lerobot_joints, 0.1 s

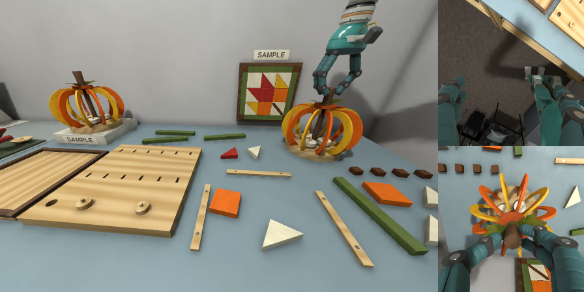R joints 73 91 -61 80 98 -90 -57, 457 -526 177, 0 -1 -100, 43 90 -1, 26, tips 0 -22 146, 12 21 146, -12 21 147. L joints 107 110 -71 124 -61 101 -49, 299 371 317, 0 0 -100, 0 -100 0, 126, tips 0 75 145, 12 -74 147, -12 -74 147. Torso joints 475. Base. Head -25 29. Camera 190 -39 235, 79 -37 -48, -43 -90 0
{"right_j1.pos": 72.8, "right_j2.pos": 90.7, "right_j3.pos": -61.1, "right_j4.pos": 80.0, "right_j5.pos": 98.3, "right_j6.pos": -89.7, "right_j7.pos": -57.0, "right_grip.pos": 21, "right_thumb_x.pos": 0.0, "right_thumb_y.pos": -22.1, "right_thumb_z.pos": 145.6, "right_index_x.pos": 11.5, "right_index_y.pos": 20.8, "right_index_z.pos": 146.4, "right_middle_x.pos": -11.5, "right_middle_y.pos": 21.1, "right_middle_z.pos": 146.6, "left_j1.pos": 107.1, "left_j2.pos": 110.1, "left_j3.pos": -70.6, "left_j4.pos": 123.8, "left_j5.pos": -61.0, "left_j6.pos": 101.3, "left_j7.pos": -49.0, "left_grip.pos": 100, "left_thumb_x.pos": 0.0, "left_thumb_y.pos": 75.1, "left_thumb_z.pos": 145.4, "left_index_x.pos": 11.5, "left_index_y.pos": -74.0, "left_index_z.pos": 146.6, "left_middle_x.pos": -11.5, "left_middle_y.pos": -74.0, "left_middle_z.pos": 146.6, "t1.pos": 475.4, "forward.pos": 0.0, "left.pos": 0.0, "turn_left.pos": 0.0, "pan.pos": -25.3, "tilt.pos": 28.6}

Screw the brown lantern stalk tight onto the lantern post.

{"right_j1.pos": 71.8, "right_j2.pos": 90.5, "right_j3.pos": -59.6, "right_j4.pos": 79.8, "right_j5.pos": 97.8, "right_j6.pos": -90.0, "right_j7.pos": -78.5, "right_grip.pos": 20, "right_thumb_x.pos": 0.0, "right_thumb_y.pos": -21.7, "right_thumb_z.pos": 145.3, "right_index_x.pos": 11.5, "right_index_y.pos": 20.3, "right_index_z.pos": 146.3, "right_middle_x.pos": -11.5, "right_middle_y.pos": 21.3, "right_middle_z.pos": 146.5, "left_j1.pos": 107.1, "left_j2.pos": 110.1, "left_j3.pos": -70.7, "left_j4.pos": 123.8, "left_j5.pos": -61.0, "left_j6.pos": 101.2, "left_j7.pos": -49.0, "left_grip.pos": 100, "left_thumb_x.pos": 0.0, "left_thumb_y.pos": 75.1, "left_thumb_z.pos": 145.4, "left_index_x.pos": 11.5, "left_index_y.pos": -74.0, "left_index_z.pos": 146.6, "left_middle_x.pos": -11.5, "left_middle_y.pos": -74.0, "left_middle_z.pos": 146.6, "t1.pos": 475.5, "forward.pos": 0.0, "left.pos": 0.0, "turn_left.pos": 0.0, "pan.pos": -25.3, "tilt.pos": 28.6}
